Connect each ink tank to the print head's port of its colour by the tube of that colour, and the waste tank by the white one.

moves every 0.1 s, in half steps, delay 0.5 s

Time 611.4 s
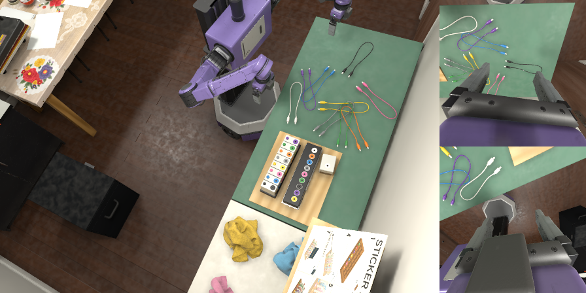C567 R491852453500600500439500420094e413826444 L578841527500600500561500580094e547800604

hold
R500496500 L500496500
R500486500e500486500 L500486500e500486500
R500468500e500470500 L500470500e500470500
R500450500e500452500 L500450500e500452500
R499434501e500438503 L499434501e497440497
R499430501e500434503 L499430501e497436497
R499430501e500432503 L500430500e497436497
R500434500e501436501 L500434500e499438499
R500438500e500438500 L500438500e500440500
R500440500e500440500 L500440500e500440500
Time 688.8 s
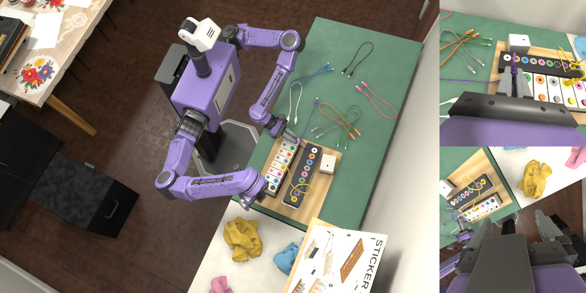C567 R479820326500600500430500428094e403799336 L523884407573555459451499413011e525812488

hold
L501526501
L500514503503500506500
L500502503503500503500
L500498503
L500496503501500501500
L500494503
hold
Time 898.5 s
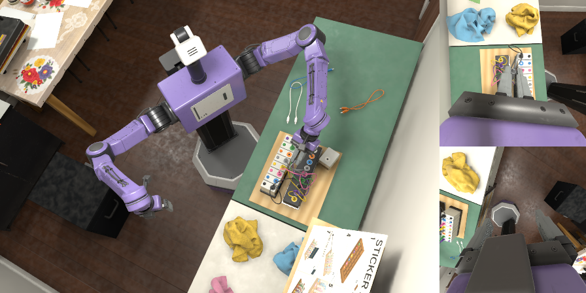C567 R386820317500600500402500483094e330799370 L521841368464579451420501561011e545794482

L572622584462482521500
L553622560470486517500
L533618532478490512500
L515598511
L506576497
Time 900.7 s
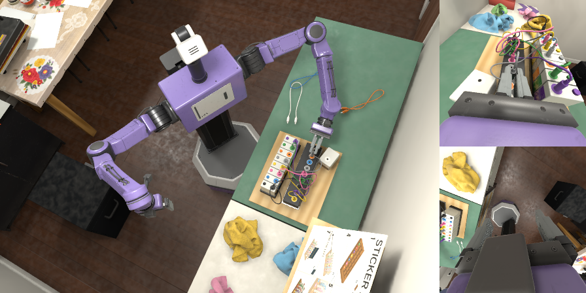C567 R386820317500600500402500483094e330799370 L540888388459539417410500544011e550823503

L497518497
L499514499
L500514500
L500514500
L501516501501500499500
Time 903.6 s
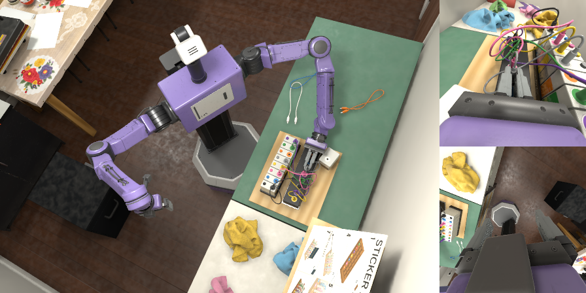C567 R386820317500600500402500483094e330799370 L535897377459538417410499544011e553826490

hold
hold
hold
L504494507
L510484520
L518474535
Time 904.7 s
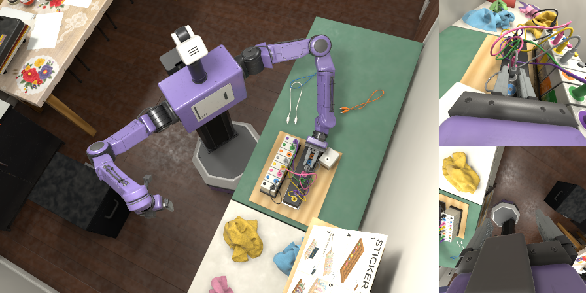C567 R386820317500600500402500483094e330799370 L536896380460538417410499543021e553825493

L503496506
hold
hold
hold
hold
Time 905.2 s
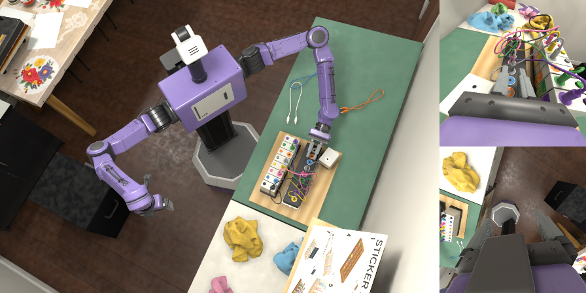C567 R386820317500600500402500483094e330799370 L540891387460538417410499543021e551824501

hold
L499502484517496492496
L500506470535490484500
L503518462551486475500
L506532465555484474500
L508540476542488478500
L508542488526492487500
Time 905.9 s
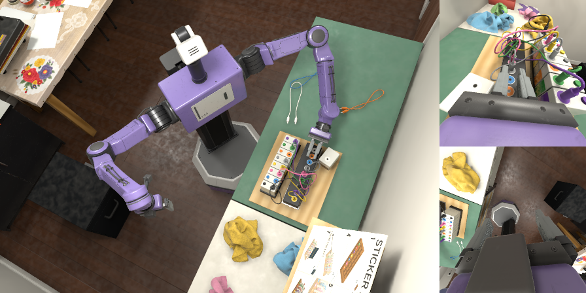C567 R386820317500600500402500483094e330799370 L540891387460539417410499543017e551823501

L504532496
L504520502503498497482
L501510501
hold
hold
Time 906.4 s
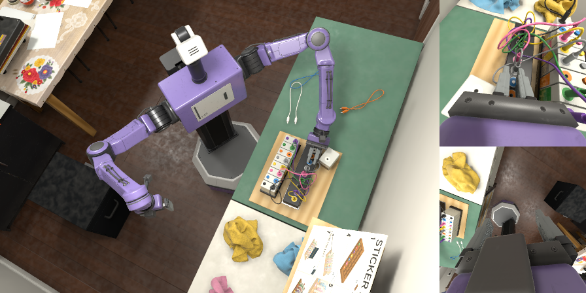C567 R386820317500600500402500483094e330799370 L540895381472564429407499537017e550806483

hold
hold
L506498489
L511494476
L519492461
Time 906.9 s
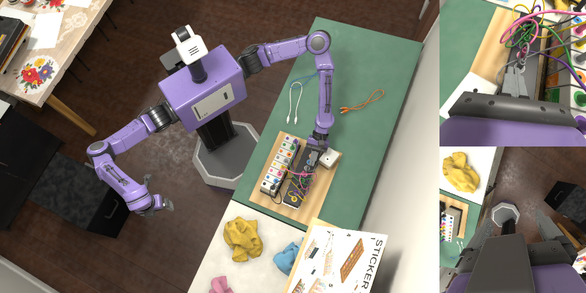C567 R386820317500600500402500483094e330799370 L540899381474567430406500535001e550807482

L523490454
L523492454
L520492463
L518494475
hold
hold
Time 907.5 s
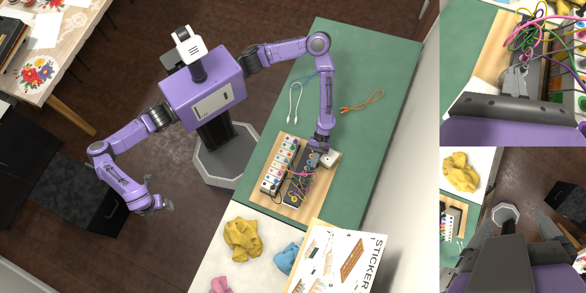C567 R386820317500600500402500483094e330799370 L542898377474567430407500536001e550806478

hold
hold
hold
L500500500
hold
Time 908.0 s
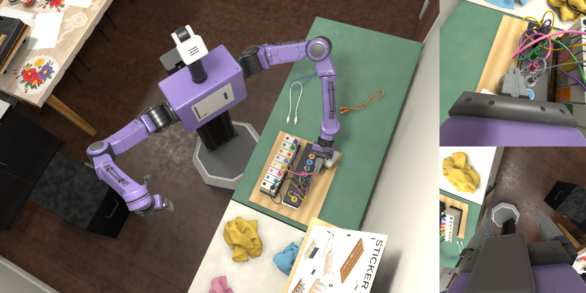C567 R386820317500600500402500483094e330799370 L545897372474567430407500535001e550806474

L500500500500500500513
hold
hold
hold
hold
hold
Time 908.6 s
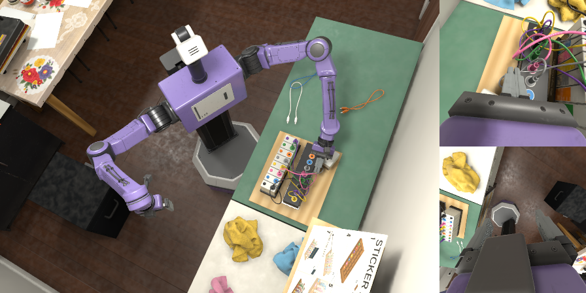C567 R386820317500600500402500483094e330799370 L545897372474567430406500535014e550806474

L500496503
L500476511500502500500e496486517
L498454524499504501500e493472534
L481446539497510503500e494470552
L460452551494514503500
L453468549496514501500
L457482539496512501500
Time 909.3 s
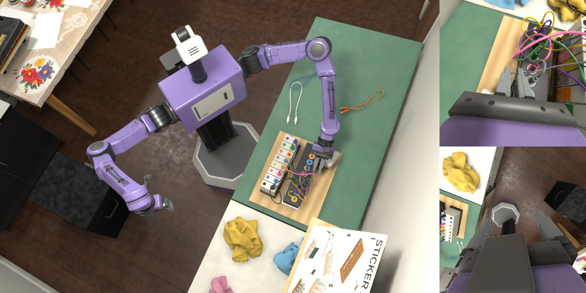C567 R386820317500600500402500483094e330799370 L545897372474567430407500536014e550806474

L469492526499508501500
L481498515
L488498508
hold
hold
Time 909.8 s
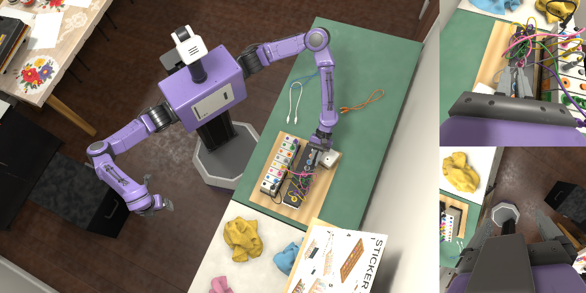C567 R386820317500600500402500483094e330799370 L540889380469565431409501542014e549802484

hold
hold
L495508488
L490516477
L483522467
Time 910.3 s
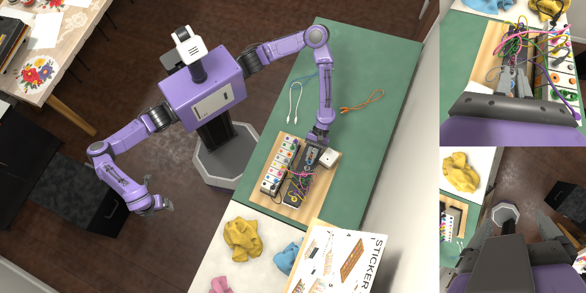C567 R386820317500600500402500483094e330799370 L537888382467564431410500543014e548801486

L480524464
L484518471
hold
hold
hold
hold
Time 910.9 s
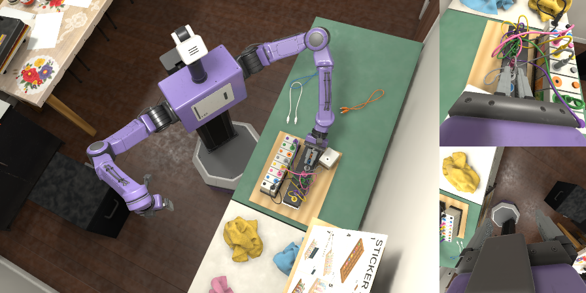C567 R386820317500600500402500483094e330799370 L535891378467564431410500543014e549803482

L500500500500500500486
hold
hold
hold
hold
L500504500
